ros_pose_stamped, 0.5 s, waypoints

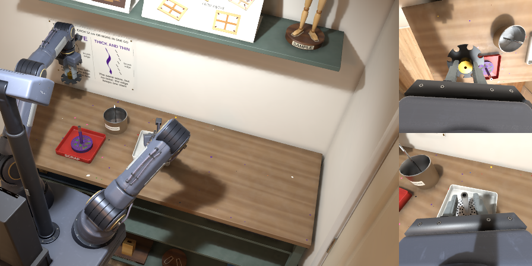R 589 -106 96, 68 45 -57, 55 -83 0, 36. L 597 323 263, 0 1 -100, -8 -100 -1, 31. Base. Camera -615 -737 1520, 66 23 -72, 41 -91 8
right_pose: {position: {x: 0.5889, y: -0.1064, z: 0.0963}, orientation: {x: -0.849, y: -0.256, z: -0.442, w: 0.133}}
right_gripper: {position: 0.0360}
left_pose: {position: {x: 0.5970, y: 0.3225, z: 0.2629}, orientation: {x: -0.999, y: 0.039, z: -0.002, w: 0.003}}
left_gripper: {position: 0.0309}
base: {forward: 0.0000, left: 0.0000, turn_left: 0.000}

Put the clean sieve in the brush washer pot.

right_pose: {position: {x: 0.5886, y: -0.1064, z: 0.0966}, orientation: {x: -0.849, y: -0.256, z: -0.443, w: 0.133}}
right_gripper: {position: 0.0000}
left_pose: {position: {x: 0.5968, y: 0.3224, z: 0.2634}, orientation: {x: -0.999, y: 0.039, z: -0.002, w: 0.003}}
left_gripper: {position: 0.0004}
